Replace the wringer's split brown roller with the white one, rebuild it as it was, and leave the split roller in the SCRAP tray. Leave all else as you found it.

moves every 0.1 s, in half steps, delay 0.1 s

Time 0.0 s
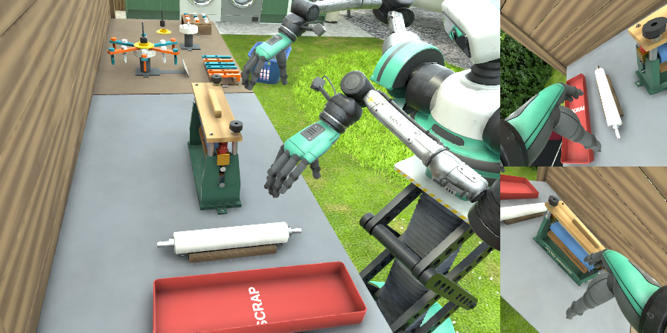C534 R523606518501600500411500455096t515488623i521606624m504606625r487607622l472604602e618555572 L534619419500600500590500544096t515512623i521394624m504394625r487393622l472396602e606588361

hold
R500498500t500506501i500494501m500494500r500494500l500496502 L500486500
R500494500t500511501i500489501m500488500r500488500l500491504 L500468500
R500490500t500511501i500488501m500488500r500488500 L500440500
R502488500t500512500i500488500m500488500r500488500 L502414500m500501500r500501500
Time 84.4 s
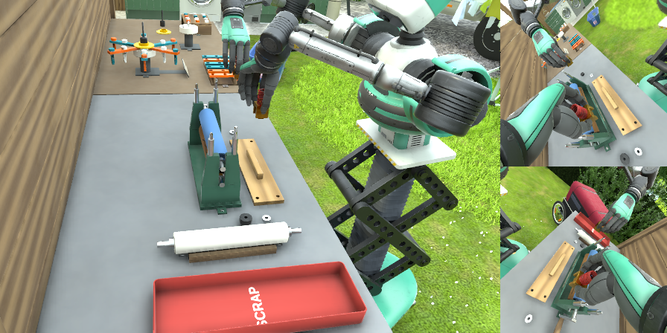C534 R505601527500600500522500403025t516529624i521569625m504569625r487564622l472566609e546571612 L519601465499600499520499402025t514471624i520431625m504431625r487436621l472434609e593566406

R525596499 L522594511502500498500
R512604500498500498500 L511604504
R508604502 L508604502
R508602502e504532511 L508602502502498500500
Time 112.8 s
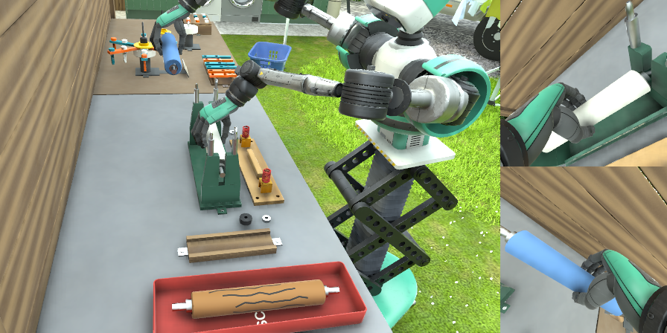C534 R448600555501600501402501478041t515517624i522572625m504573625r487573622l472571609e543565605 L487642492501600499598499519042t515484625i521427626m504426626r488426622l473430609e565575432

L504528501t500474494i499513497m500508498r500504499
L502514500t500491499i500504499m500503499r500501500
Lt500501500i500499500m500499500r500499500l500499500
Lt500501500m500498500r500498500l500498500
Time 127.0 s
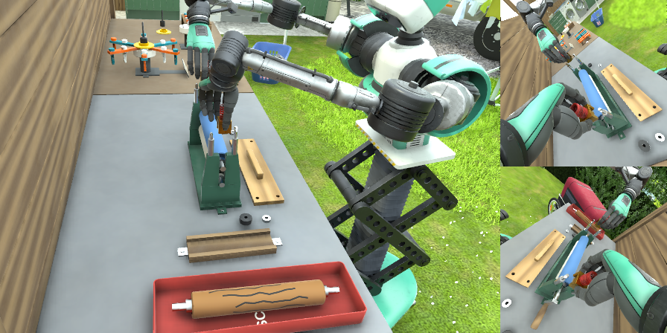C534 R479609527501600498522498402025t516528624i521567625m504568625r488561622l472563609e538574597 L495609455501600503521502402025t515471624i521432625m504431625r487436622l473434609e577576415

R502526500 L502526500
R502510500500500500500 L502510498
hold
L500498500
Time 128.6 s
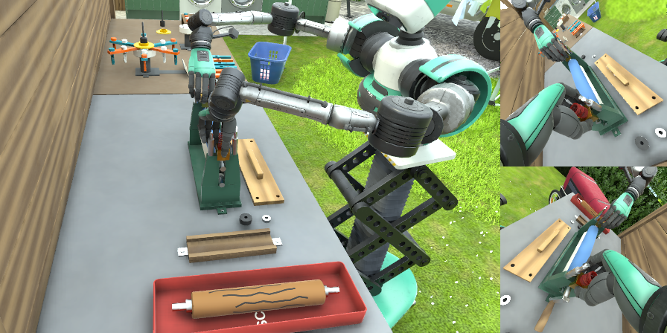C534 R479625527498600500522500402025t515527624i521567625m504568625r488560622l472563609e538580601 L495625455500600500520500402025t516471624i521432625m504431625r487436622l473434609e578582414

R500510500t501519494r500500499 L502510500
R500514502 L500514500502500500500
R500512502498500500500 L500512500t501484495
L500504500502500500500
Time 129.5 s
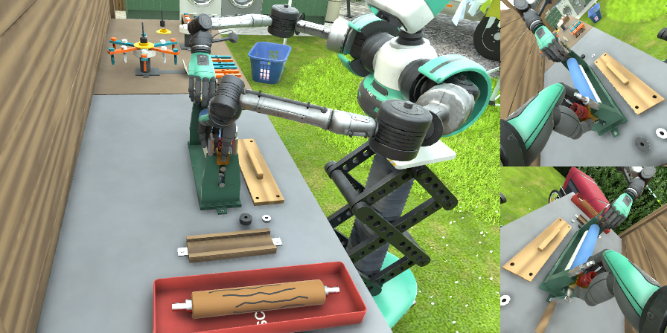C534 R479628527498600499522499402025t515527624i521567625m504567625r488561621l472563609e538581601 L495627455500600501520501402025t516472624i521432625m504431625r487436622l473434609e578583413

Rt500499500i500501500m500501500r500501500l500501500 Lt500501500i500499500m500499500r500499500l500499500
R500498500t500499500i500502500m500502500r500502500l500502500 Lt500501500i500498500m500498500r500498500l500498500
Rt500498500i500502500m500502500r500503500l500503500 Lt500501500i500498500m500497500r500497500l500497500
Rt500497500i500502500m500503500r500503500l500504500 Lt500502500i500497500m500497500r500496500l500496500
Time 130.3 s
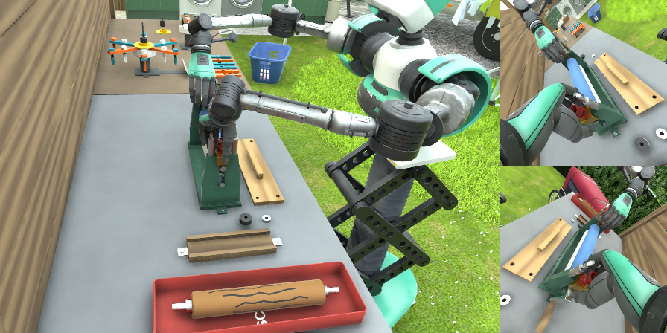C534 R479628527498600499522499402045t515517624i521577626m504577626r488574622l472576610e538581601 L495628455500600501520501402045t515483624i521423625m504423625r487423622l473421609e578583413

hold
hold
R502490500 L500490500
R502472500 L500472500e500482502
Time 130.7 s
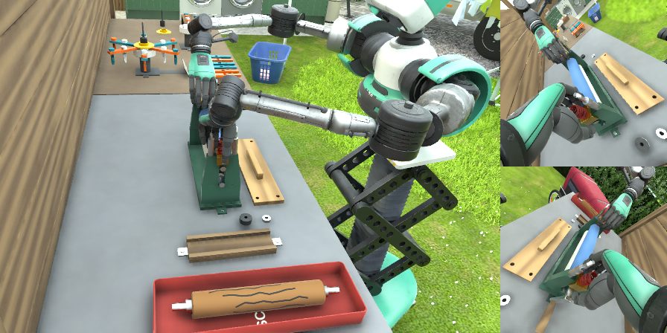C534 R479628527498600499522499402048t515515624i521578626m504578626r488579621l472580609e538581601 L495628455500600501520501402047t515484624i521422625m504422625r487421622l473419609e578583413

R500450500e504478499 L500448500
R500430500e502470492 L502428500
R502416500e504462491 L502416500
R502412500e503462486 L502414500
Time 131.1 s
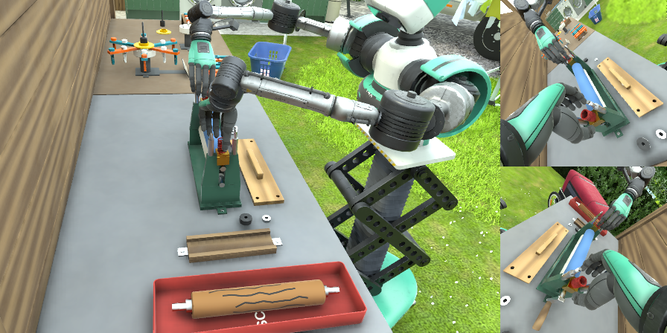C534 R479616527498600499522499402048t515515624i521578626m504578626r488579621l472580609e538578601 L495616455499600501520501402047t515484624i521422625m504422625r487421622l473419609e578579414

R522428502496512497500t500506500i500494499m500494499r500495500l500496500 L521428506503488496500t500495500i500505500m500504500r500505500l500504500
R558458508494532491500 L556456517507466493500
R588486510493550486500t500503500i500498500m500499500r500495500l500495500 L585484525512448492500t500495500m500504500r500505500l500504500
R600498508491558484500t501509499i500496500m500499500 L596496532514440491500t500498500i500501500m500499500l499503500
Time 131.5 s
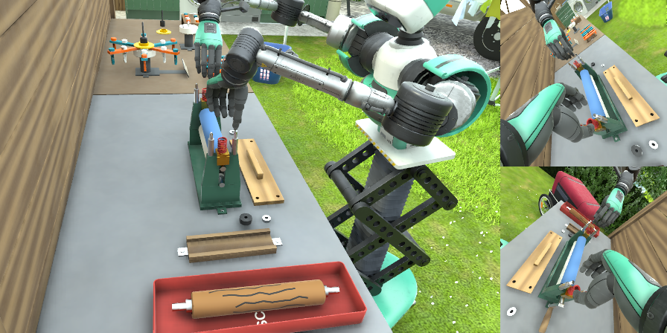C534 R487604528501600496507496400038t515520624i521573625m504573625r488575621l472577609e542572606 L502604457502600504535503406040t515481624i521426625m504426625r487425622l473423609e583573411

R594512501489560483500t500501500i500500501e568502587 L587512536517438489500t501492499i499504500m500501500
R579530492489562482500t500509498i500495499m500496499e558502567 L570528539517436489500t500499500i500501500m500500501e590506461
R560550484489562482500t499497501i500501500m500498500e545508548 L551550539517436489500t500492499i500505499m500503500l500501500
R548568477489562482500e532512533 L535564540517436489500t499503501i500499500m500502500
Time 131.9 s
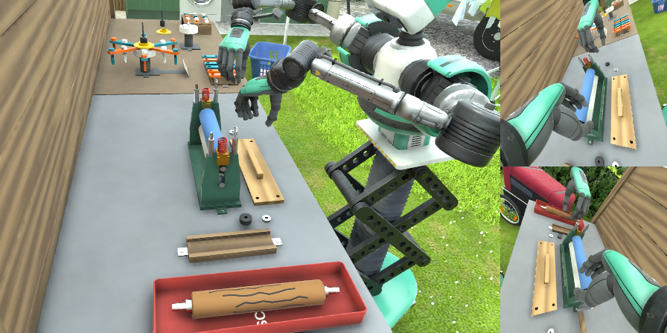C534 R505608527509599488463492407031t515526623i521571625m504572625r488573621l472575609e554573624 L519608465504599516573508432033t516476624i521428625m504426625r487427622l472425609e603575399

R535580470489560482500t500495501e515506515 L522580541517438489500
R526590464489558482500 L510590541515440489500
R516594462491558484500 L502594541515442489500
R513598464491558484500 L498598540514442491500
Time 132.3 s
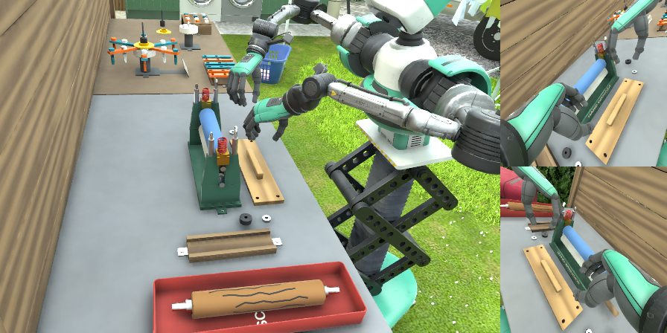C534 R512625521513596476427493432036t515521624i521572625m504572625r488573621l472575609e558574628 L522625473502596527595507470035t515478624i521428625m504428625r487427622l472425609e610577396

R513592464491556486500 L498594538514442491500
R513588466491552486500 L500588539512446492500
R510574471492544488500 L500574533511454494500
R506554479495534493500 L499554524509464496500
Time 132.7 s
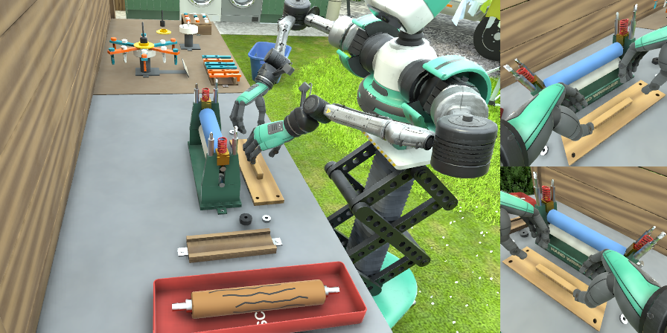C534 R515644513512593466407499464036t515521624i521572625m504572625r488573621l472575609e551578622 L522644482496593536600502508035t515478625i521428625m504428625r487427622l472425609e601582398

R504530489497522495500 L497532514505478497500
R503514495 L499514506500490498500
L500504500500496500500
hold
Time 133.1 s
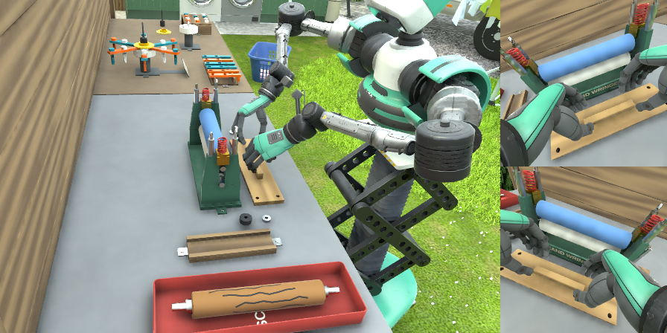C534 R515650511510592462403501476036t515521624i521572625m504572625r488573621l472575609e547583618 L522650485492592538598499522035t515478625i521428625m504428625r487427622l472425609e595586401

hold
hold
R500514502500502500500e497498495 L502514498
R497528504502502502500 L503530496e500508498
R497534504 L503538496e498510500
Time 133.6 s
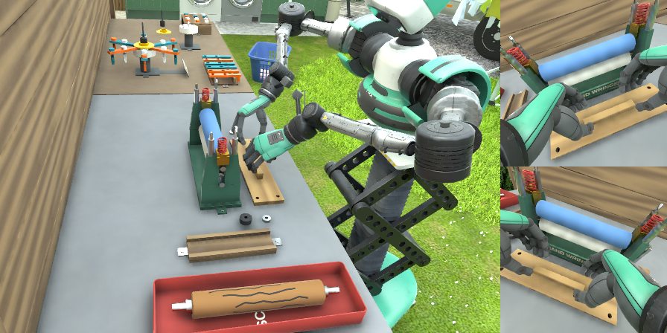C534 R515651511510592462403501476036t515521624i521572625m504572625r488573621l472575609e547583617 L522651484492592538597499522035t515478625i521428625m504428625r487427622l472425609e595586401

R500532502 L500532498
R502530500 L502530500
R500526500 L502526500
R500516500 L500516500
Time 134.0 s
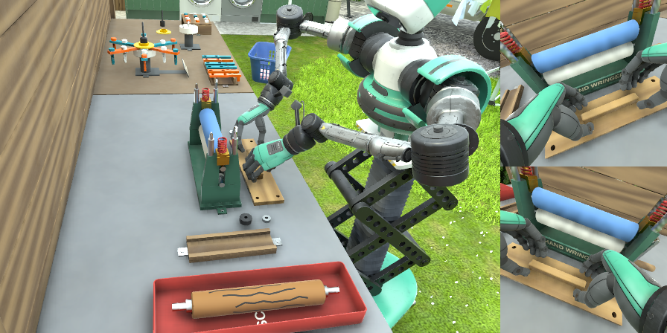C534 R515658511509592463403500477036t515521624i521572625m504572625r488573621l472575609e546586616 L522658484492592538597499522035t515478625i521428625m504428625r487427622l472425609e594589401

hold
hold
Rt500503500i500497500m500498500r500498500l500498500 Lt500497500i500502500m500502500r500502500l500503500
Rt500505500i500495500m500495500r500496500l500496500 Lt500494500i500504500m500504500r500504500l500505500
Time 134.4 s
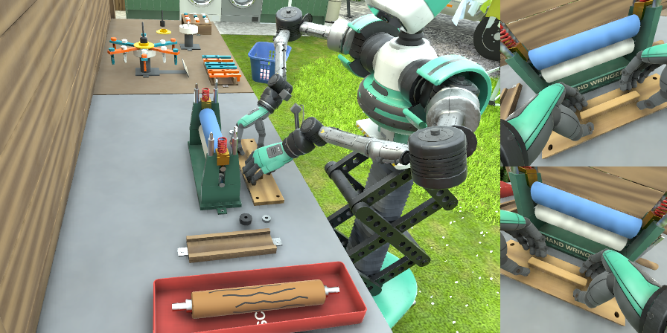C534 R515660511509592463403500477036t515521624i521572625m504572625r488573621l472575609e545587616 L522660484492592538597500522035t515478625i521428625m504428625r488428621l472425609e594590401

Ri500495500r500496500l500496500 L502500500502500500500i500504500m500504500r500504500l500505500
Rt500504500i500495500m500495500r500496500l500495500 L502500500t500495500i500504500m500504500r500504500l500505500
Rt500504500i500495500m500495500r500496500l500495500 Lt500495500i500504500m500504500r500504500l500505500
Rt500504500i500495500m500495500r500496500l500495500 Lt500495500i500504500m500504500r500504500l500505500
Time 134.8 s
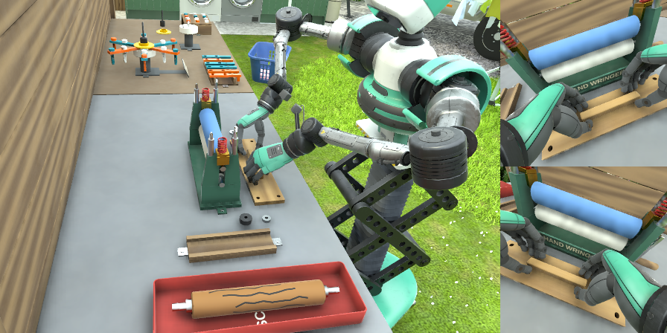C534 R515660511509592463403500477025t515526624i521566625m504566625r488569621l472570609e545587616 L522660484491592538598500522024t515472625i521432625m504433625r488431621l472431609e594590401

Rt500504500i500495500m500495500r500496500l500494500 Lt500496500i500504500m500504500r500504500l500505500
Rt500504500i500495500m500495500r500496500l500494500 Lt500501500i500504500m500504500r500504500l500506500
Rt500504500i500495500m500495500r500496500l500494500 Li500504500m500504500r500504500l500506500
Rt500501500i500499500m501500500r500495500l500494500 Li500505500m500504500r500504500
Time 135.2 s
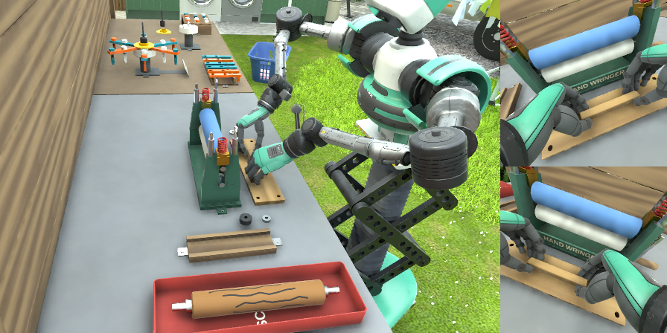C534 R515660511509592463403500477016t515530625i521561626m504561626r488564621l472563610e545587616 L523660484492592539598500522017t515470625i521437625m504438625r488436621l472438609e594590401

Rt501510497i500495498m500498499r500493500 Li500505500m500505500r500504500
Rt502520493i499491496m500496497 Lt500498499i500503500m500502500r500504500
Rt502526490i499488495m500494497 Lt501489497i500503498r500505501l500501500
Rt502524491i499488495m501493497 Lt502480494i500506497m500502498
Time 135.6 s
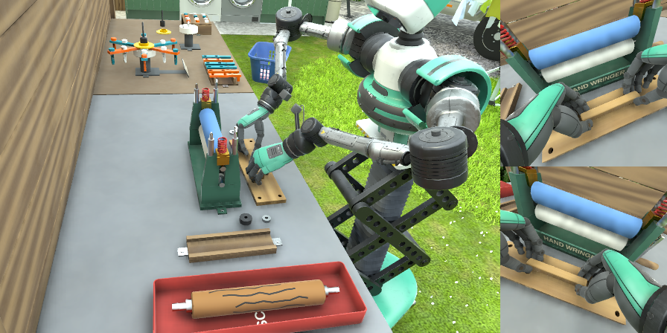C534 R515660511509592463403500477013t515532624i521560625m504561625r488557621l472558610e545587616 L522660484492592539597500522016t515472625i521441626m504441625r488441621l472441609e594590401

R500496500t503524491i500486495m501491497r500499501l500499500 L500498500t502475492i500510496m500504498r499502501
R500480500500500502500t503523491 L500482500499500504500t503474491i499511496m500506497
R500460500499500506500 L500462500499500506500i499512496
R502432500m500491496 L500432500499500506500t503475491i499515495m500508497r500502500l500501500e511470494
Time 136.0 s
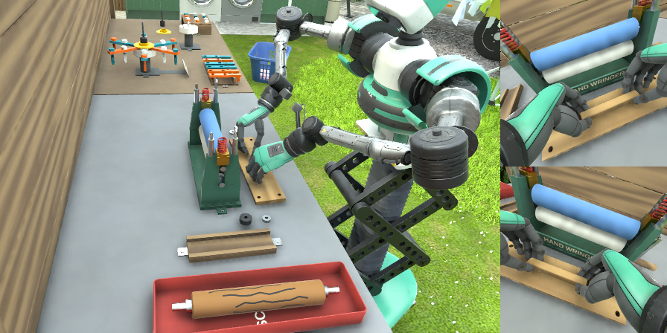C534 R515658511508593463403499477013t516533624i522560625m504561626r488555622l472557610e546587616 L522658484490592538597501522012t515467624i521440625m504440625r487443622l472442609e595590401

R502412500497500504500 L502412500499500504500t502483494i500511496m500507497e513462497
R502398500 L500398500t502482494i500512496e518456493
R500394500500500502500 L500394500t502480493i499514495m500508496e517456495
R500394500 L500394502t502477491e513458498
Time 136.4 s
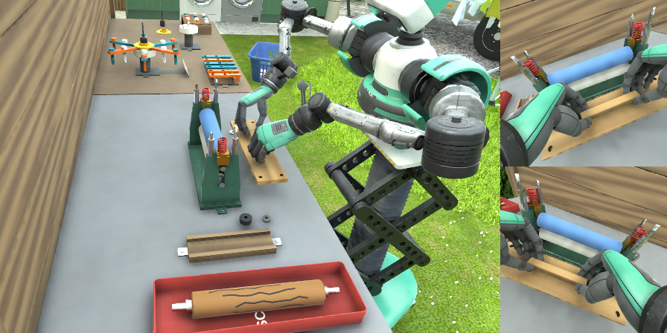C534 R515640511505592462403496477013t516533624i522561625m504561626r488555622l472557610e548580619 L522640484488592537597504522013t515467624i522440625m504440626r487445622l472443609e598583400

R500392500 L498392500500502500500t502476491i499515494m501509496e512458500
R500394500498502500500e511476504 L498392500e514460501
R498392500e514460501 L498392500e509464506
R492396498e511454494 L492396498e504464509
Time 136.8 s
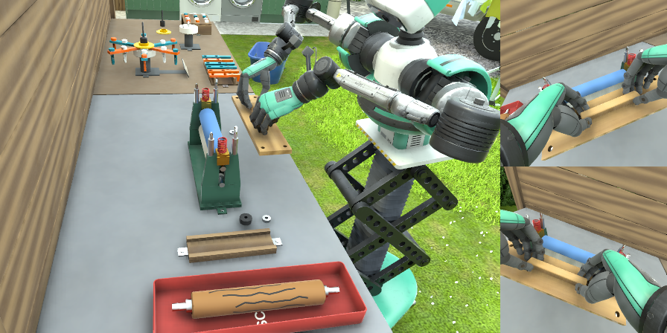C534 R515618511505592462402496478012t516533624i522560625m504561626r488555622l472557610e551572621 L522617484488592537598504522012t515467624i522440625m504440625r487445622l473443609e601574400

R478400496500500500500 L478402496e496466511
R451420490 L449420490502502500500e482470519
R424446484 L424448484
R404474481 L404474481
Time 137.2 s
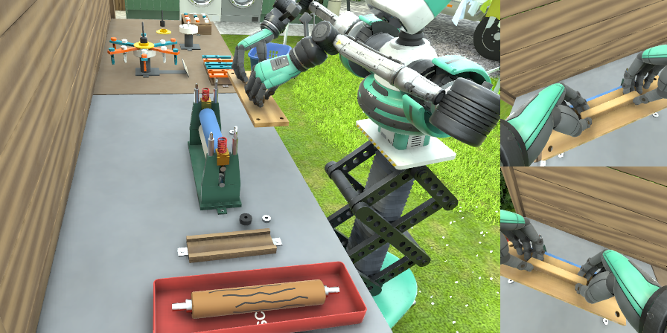C534 R508599510504592462402496478012t516533624i522560625m504561626r488555622l472557609e553564618 L515599482488592538598504521012t515467624i522440625m505440625r487445622l473443609e600567402

R400492480 L398492479
R410500482e472500458 L408500481
R426502485e477500463 L426504483
R455510491e484504476 L455510489
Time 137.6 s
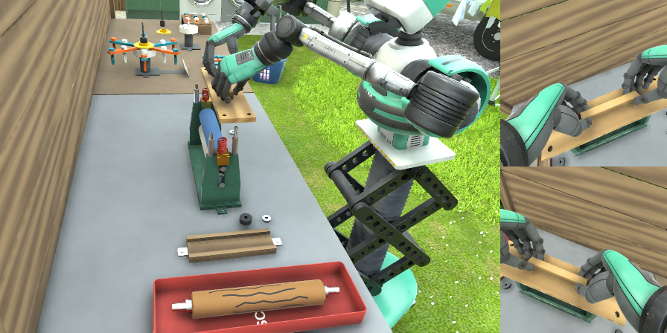C534 R489598506505592462403497478012t516533624i522560625m504561626r488555622l472557610e546564609 L495597478489592538598503521012t515467624i522440625m505440625r487446622l473443609e590567408

R478518496 L478518496
R494514499 L492516498
hold
R500500500
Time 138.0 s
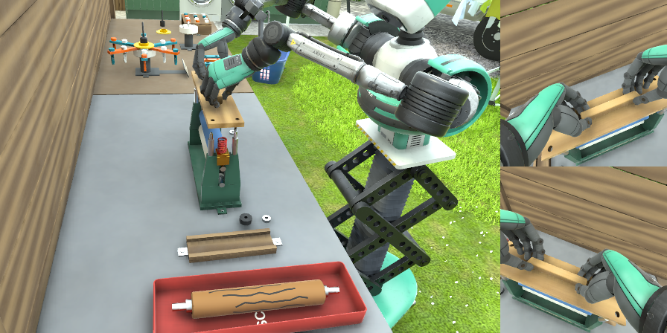C534 R484601504505592462403496478012t516533624i522561625m504561626r488555622l472557610e544565606 L490600477489592538598503521012t515467624i522440625m505440625r487445622l473443609e587568410

hold
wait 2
R502500502 L502500500
R504504503500502502500 L502504500500500502500
R504508501t501522492m501490496r500500499 L502506500
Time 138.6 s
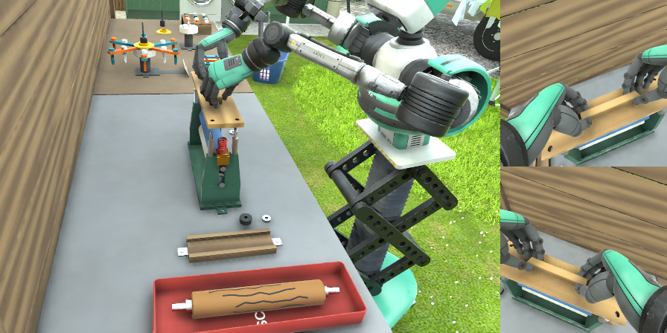C534 R484601505505592462402496478012t516533624i522560625m504561626r488555622l472557609e544565606 L491601477488592538598504521012t515467624i522440625m505440625r487446622l473443609e587568409

R502508500 L502508500
R500510500 L500510500500502500500
R500510500 L500512500
R502512500 L500510500
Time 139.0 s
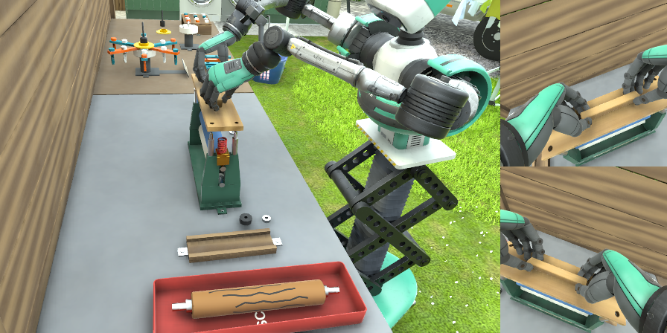C534 R484603505504592462402495479012t516533624i522560625m504560626r488555621l472557609e544565606 L490603477488592537598505520012t515468624i522440625m505440625r487445622l473443609e587569409

R502510500 L502510500
R502510500 L502510500
R500510500 L502510500
R500510500 L502510500
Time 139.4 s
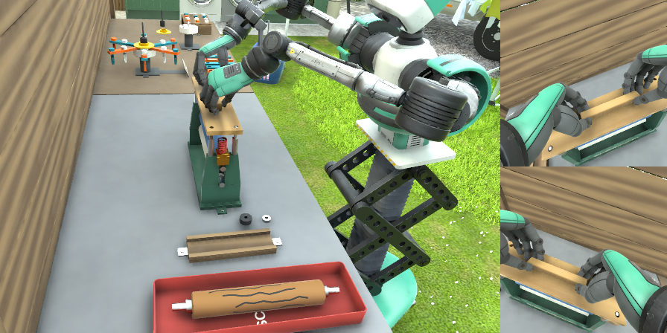C534 R484606505504592462402495479012t516533624i522560625m504560626r488555621l472557609e544566607 L490605477488592538598505520012t515468624i522440625m505440625r487445622l473443609e587570409

R502510500 L500510500
R502510500 L500510500
R502510500 L502510500
R500510500 L502510500
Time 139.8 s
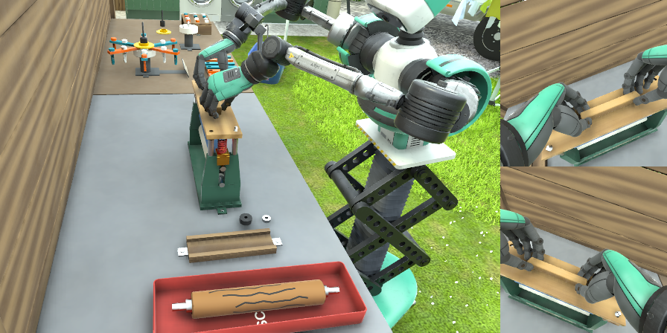C534 R484608505504592462402495479012t516533624i522560625m504560626r488555621l472557610e544567607 L490608477488592538598505520012t515468624i522440625m505440625r487445622l473443609e587571409

R500510500 L500510500
R500508500 L500506500
hold
R502500500 Lt503477491
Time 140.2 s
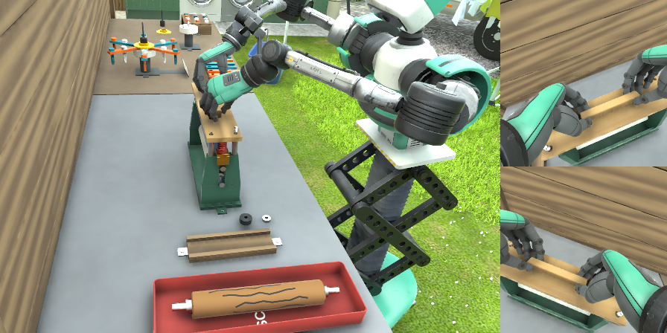C534 R484610505504592462402495479012t516533624i522560625m504560626r488555621l472557609e543568607 L490610477488592538598505520012t515467624i522440625m505440625r487446622l473443609e587572408

hold
Rt502520493i498487495m500492496r500500501 Lt503479493i498514495
Rt501509497i499494498m500496498 Lt501490497i499506498m500504498
Rt500499500i501500500m500501500r500500499 Lt500501500i501500500m500499500
Ri501501500r500501499l500501500 Lt500501500i501499500r500499500l500499500
Rt500499500i501502500m500502500r500503500l500502500 Lt500502500i501498500m500498500r500498500l500498500
Rt500498500i500502500m500502500r500504500l500503500 Lt500502500i500498500m500498500r500496500l500497500
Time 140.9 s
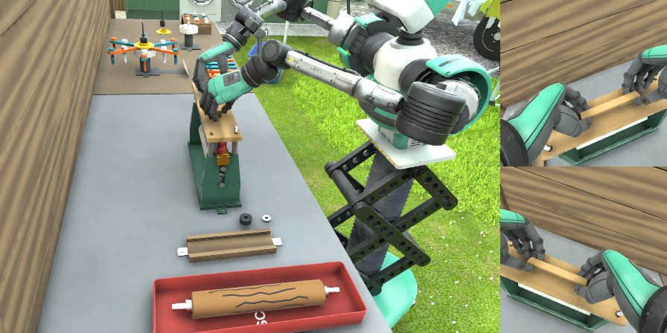C534 R484610505504592462402495479016t516531624i522562626m504562626r488555620l472557610e543568607 L490610477488592538598505520016t515470624i522438626m505439626r487445622l473443609e587572408

Rt500496500i500504500m500504500r500505500l500505500 Lt500503500i500496500m500496500r500495500l500495500
R500500500t500491500i500509500m500509500r500513500l500513500 Lt500508500i500491500m500491500r500485500l500485500
Rt499487500i499513500m500513500r500519501l500518500 Lt500512500i499487500m500487500r500482500l499486501
Rt499487500i499513500m500513500 Lt500513500i499487500m500486500l500483500
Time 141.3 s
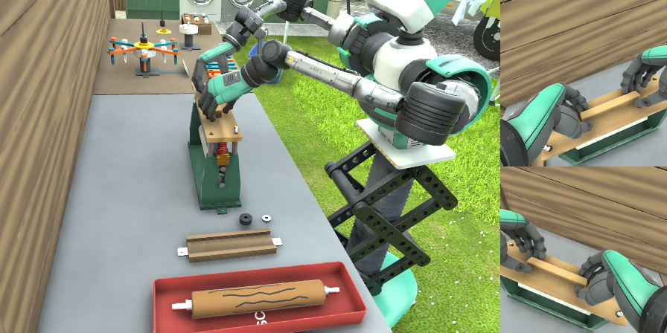C534 R484610505504592462402495479028t516525624i522568626m504568626r488564621l472566610e543568607 L490610477488592538598505520027t515475624i522432626m505432626r487435622l472433610e587572408

Rl500512499 Li499491500r500489500l500489499
Rr500507500
Rr500504500l500504500
Ll500499500
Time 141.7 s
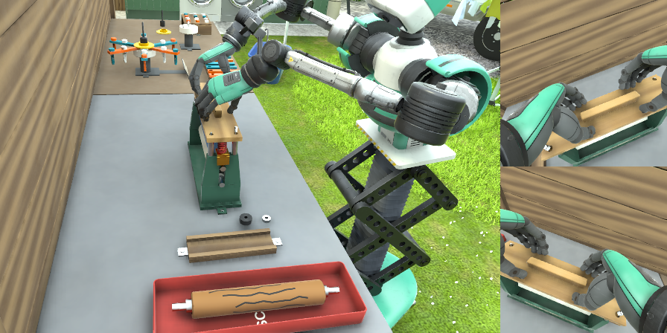C534 R484610505504592462402495479050t515514624i521579626m504579626r488579621l473581609e543568607 L490610477488592538598505520050t515485624i521421626m504420626r487421622l472419609e587572408

hold
R502484502e500502500 L502486498e504488501
R503466505e507484504 L505466497
R510458522504492503500e515482515 L518458483494506501500
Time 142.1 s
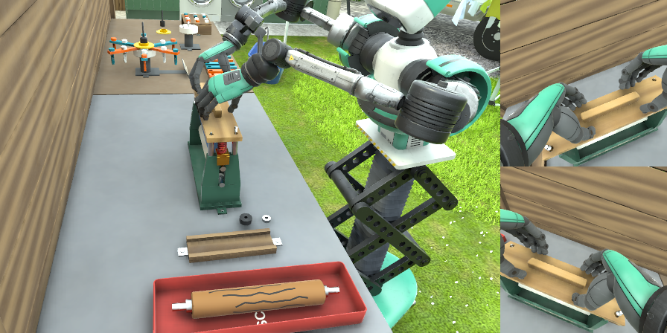C534 R484608505504592462402495479050t515514624i521579626m504579626r488580621l473582609e543568607 L491608477488592538598505520050t515486624i521421626m504420626r487421622l472418609e587571408

R519460545511482504500e526484534 L537462467488516500500
R531476568517474506500 L555478450482526498500
R535482579519470508500 L563482441480530500500
R536494583521468508500 L566492436478532500500
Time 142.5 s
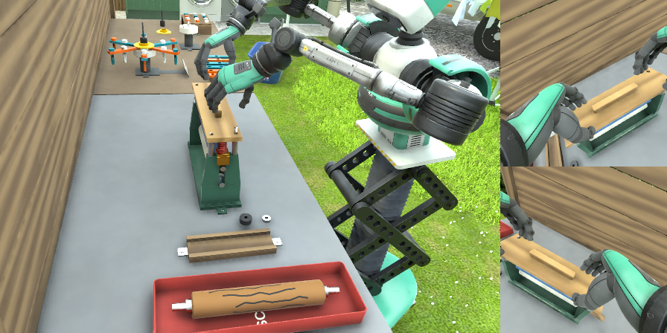C534 R488602515505595470406494466050t515514624i521579626m504579626r488580621l473582609e548566613 L499602469492595530600506507050t515486624i521421626m504420626r487421622l472418609e593569405

R536492585521468508500 L566492436478532500500
R536492585521468508500 L568494436476532499500
R538492585521468506500 L568494436476532497500
R538494583521468506500 L568494438478530498500
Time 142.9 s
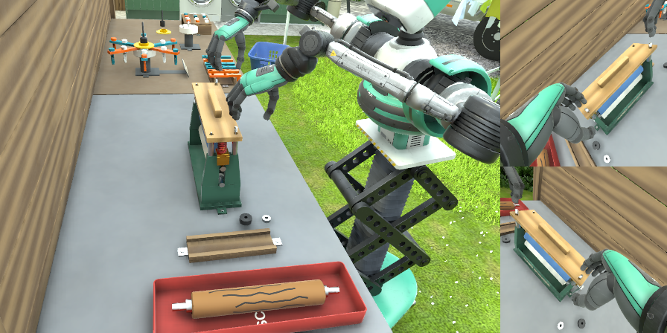C534 R495600534503599485417494445050t515514624i521579626m504579626r488580621l473582609e557570626 L513600455497599515599505484050t515486624i521421626m504420626r487421622l472418609e606573398

R535494581519470506500 L563494439480530498500
R527496567515476505500 L553496450482526498500
R521496547511482504500 L538496463486518499500
R511498527508490502500 L520498480492510498500
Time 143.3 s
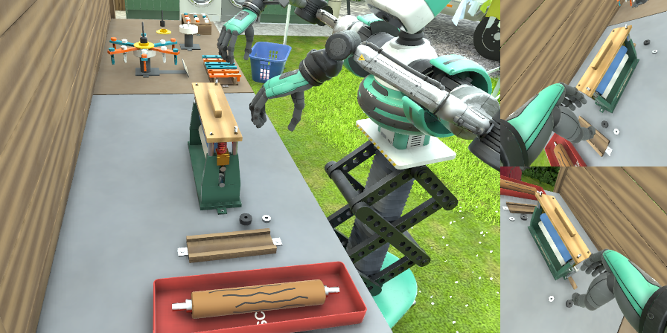C534 R502599549500600497429498429050t515514624i521579626m504579626r488580621l473582609e566575634 L525599444500600502593501464050t515486624i521421626m504420626r487421622l472418609e618577394

R504498511 L508498491
hold
hold
hold
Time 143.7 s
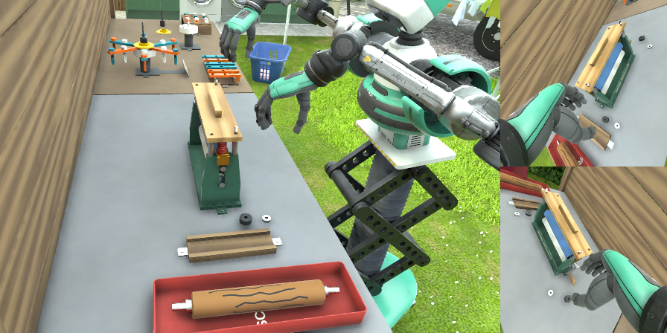C534 R503599552500600500431500427050t515514624i521579626m504579626r488580621l473582609e567576635 L527599442500600500592500462050t515486624i521421626m504420626r487421622l472418609e620577394

Lt500501500i500498500m500502499
Lt500508501i498490501m500516492r500509497l500503500
Lt500517500i496481500m501532474r501525485l503522496
Lt500523499i495478498m501531460r502538461l506538480
Lt500519498i496483497m503519459r502529454l506538459
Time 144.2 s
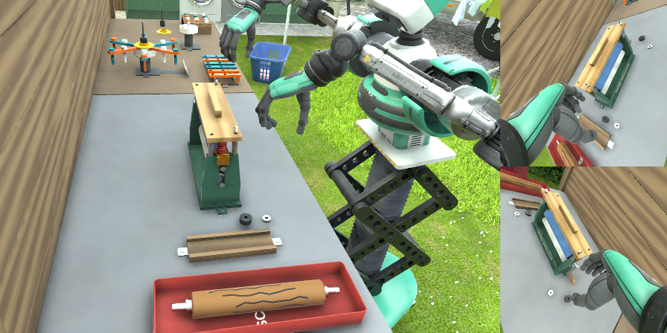C534 R503599552500600500431500427050t515514624i521579626m504579626r488580621l473582609e567576635 L527599442500600500592500462056t515497625i518407626m503445609r488438613l474431608e620577394

Lm502506478r501514464l503521456
Lm500503491l501506473
Lm500501496r501500496
Lr501500498l501500498
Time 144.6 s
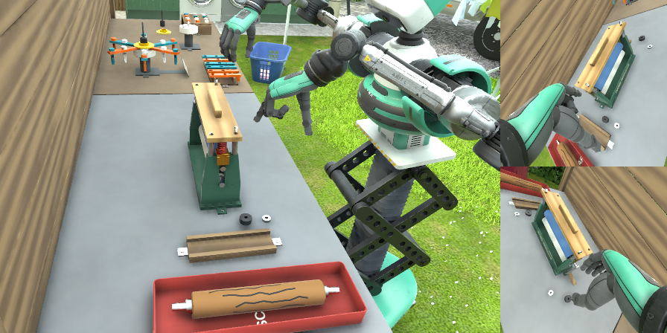C534 R503599552500600500431500427050t515514624i521579626m504579626r488580621l473582609e567576635 L527599442500600500592500462071t515512623i515394624m506457578r489460571l479462563e620577394

Rt500499500i500503500m500498499 Lm500499497r501500498l501500498
Rt500492501i498510501m500485492r500491498l500497500 Lr500500498
Rt500483501i496519500m501473477r500473485l503479496 Lr500500498l500500498
Rt500477499i495522498m502468462r502460460l506460478 Lr500500498
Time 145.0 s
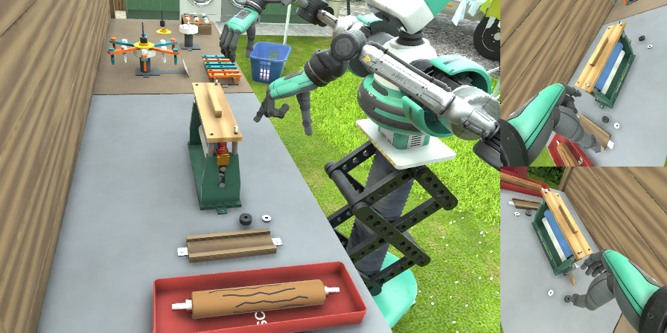C534 R503599552500600500431500427053t515510625i520585626m504570621r488575620l473580609e567576635 L527599442500600500592500462072t515512623i515394624m506456574r490460569l479462561e620577394

Rt500481498i496517497m502479459r502470452l506461457
Rm501491472r502487462l503479456
Rl501496472 Lr500499499l500499500
Rm500500495r500500494
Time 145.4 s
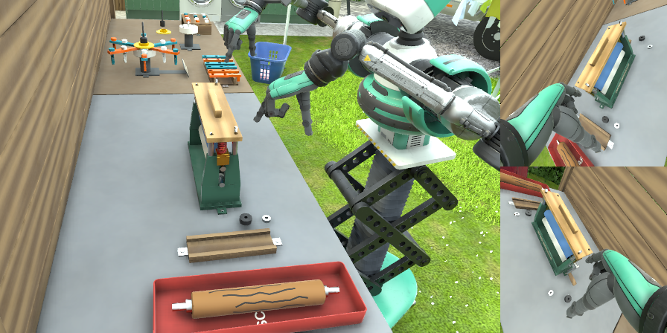C534 R503599552500600500431500427071t515488623i515606624m506543577r490540570l479538566e567576635 L527599442500600500592500462072t515512623i515394624m506456574r490460567l479462560e620577394

R500500500t500505501i500499500m500500498r500500497l500500497 L500500500t501499500i500501500
R500514500t500511501i499493502 L500514500t501494502i500506502
R500532500t500515501i499489502l500500499 L500532500t500489501i500511501
R500558500500498502500t500513497i500485500e513512509 L498558500500500502500t500486501i500515500
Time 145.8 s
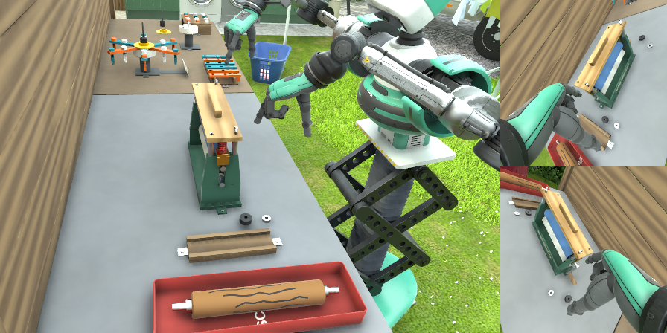C534 R503601552500600500431500427063t515495624i515602625m506543574r490540566l478539560e567576635 L527601442500600500592500462067t515509624i515397625m506456574r490459566l479461560e620578394

R498580500t500511491i500487496 L498580500t500489498i500513496
R498596500498500502500t501513483i500490490 L498598500502500502500t500491494i500511489
R496604499498502502500i501489483 L496604497t500490488i501512484e518518493
R496606501t501510490i502490486 L496606497502500502500t501489484i501511486
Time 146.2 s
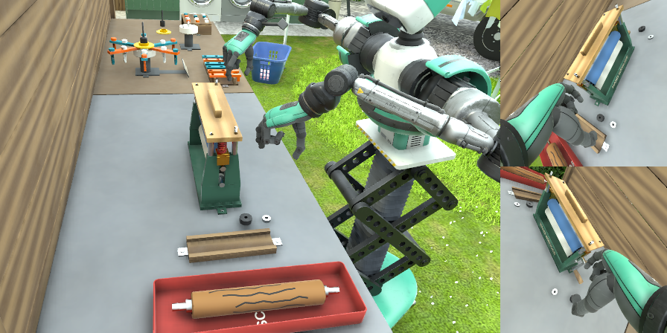C534 R502618552499600499432499427037t516512613i515584619m506543574r490540566l478539560e570580637 L526618442499600501592501462042t515494621i515416618m506456574r490459566l479461560e623582393

R498606502497500504500t501509496i502490492 L498604498501500504500t501490487i501510492
R498606502t500504499i500497498 L500606500t501489493i500503498
R498604500497500504500t500504500i500495500 L498606498501500504500t500495498i500505500
R498602500 L496602497t500495499
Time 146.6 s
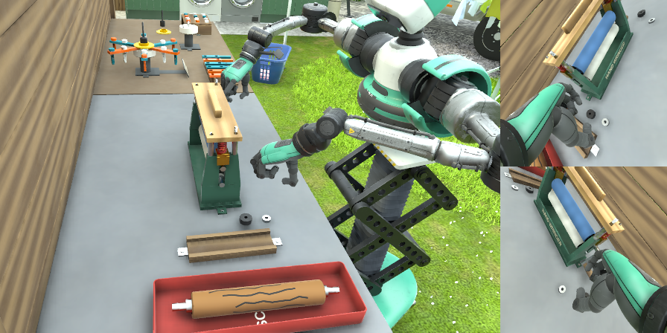C534 R501640552498600498432497427023t517521607i516574608m506543574r490540566l478539560e571585638 L526640442497600501592503462024t516480607i516427607m506456574r490459566l479461560e625586393

R498598502498500502500e487510493 L496598497
R498578502t500498500e486508491 L498578500500500502500i500501500
R498556502t500501499i501496499m500500499r500501499l501500499 L500558500t500502500i500502500
R500532500500500502500t500499500i500499500m500501500r500501500l501500500 L500530500i500499500
